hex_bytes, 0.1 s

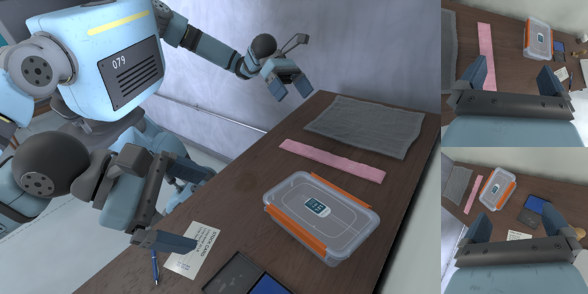R -70 270 240, 83 56 4, -13 25 -96, 94. L 169 313 658, 37 52 -77, -79 -25 -55, 94. Camera 514, -6 58 81, 99 10 0

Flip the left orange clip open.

7E27B68CE75E7AD87F00084E8408E282D76682B000
